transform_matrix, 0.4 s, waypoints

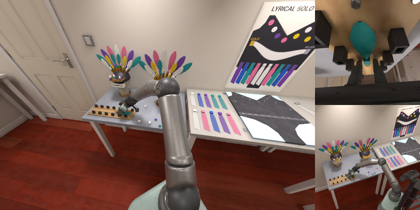R 705 109 27, 42 58 -70, -81 58 0, 22. Base. Head -27 40. Camera 8 111 612, 68 -35 -64, -45 -89 0
matrix: -0.409 -0.813 0.415 0.705 -0.567 0.582 0.583 0.109 -0.715 0.003 -0.699 0.027; gripper: 0.022
base: 0.000 0.000 0.000
head: -0.472 0.697

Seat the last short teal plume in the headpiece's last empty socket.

matrix: -0.404 -0.818 0.410 0.705 -0.570 0.575 0.586 0.109 -0.715 0.003 -0.699 0.027; gripper: 0.004
